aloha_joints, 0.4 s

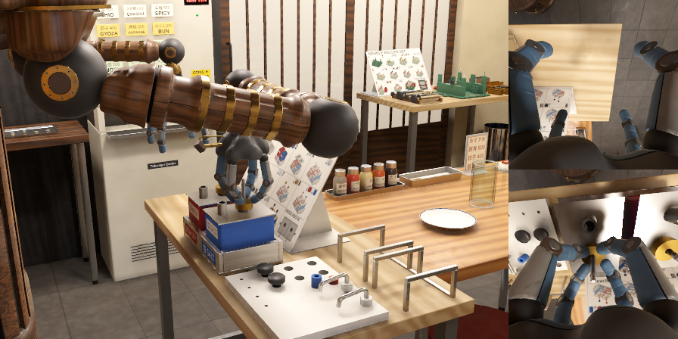R joints 17 76 -91 111 77 -94 54, 520 93 147, 0 0 -100, 77 64 0, 28, tips 0 -23 175, 25 -5 176, 8 25 176, -27 5 176. L joints 93 87 -93 115 86 -88 -23, 498 570 194, 1 -1 -100, -70 71 -1, 176, tips 0 98 179, 97 0 179, 0 -98 179, -98 0 179. Torso joints 323. Base. Camera -26 -1191 639, 39 87 -29, 91 -42 -2
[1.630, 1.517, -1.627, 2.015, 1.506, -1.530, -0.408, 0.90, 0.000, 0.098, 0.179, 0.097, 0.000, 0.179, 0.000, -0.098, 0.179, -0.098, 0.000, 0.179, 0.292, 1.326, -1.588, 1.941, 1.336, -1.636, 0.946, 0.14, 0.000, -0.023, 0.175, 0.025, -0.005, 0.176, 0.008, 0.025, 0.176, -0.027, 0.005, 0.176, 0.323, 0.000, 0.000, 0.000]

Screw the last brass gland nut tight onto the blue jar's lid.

[1.629, 1.517, -1.626, 2.015, 1.507, -1.531, -0.409, 0.90, 0.000, 0.098, 0.179, 0.098, 0.000, 0.179, 0.001, -0.098, 0.179, -0.098, 0.001, 0.179, 0.294, 1.263, -1.551, 1.939, 1.288, -1.691, 1.585, 0.06, 0.000, -0.020, 0.174, 0.015, 0.000, 0.171, 0.000, 0.013, 0.171, -0.016, 0.000, 0.171, 0.322, 0.000, 0.000, 0.000]
